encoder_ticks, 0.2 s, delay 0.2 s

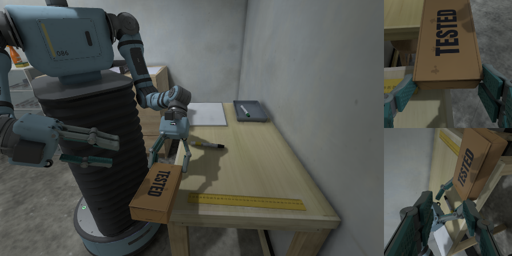R joints 32 10 91 66 -90 38, 502 -77 195, 31 83 -47, -16 -44 -88, 40. L joints 20 -2 90 37 -76 132, 517 62 82, 50 -61 -62, -77 -64 1, 80. Torso joints 269. Camera 861 -137 421, -67 56 -49, 66 75 -3
2407,2162,3082,2795,1029,2478,40,2280,2026,3077,2467,1187,3555,80,269

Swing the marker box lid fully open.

2377,2152,3113,2754,1069,2509,40,2312,2000,3053,2425,1175,3559,75,269
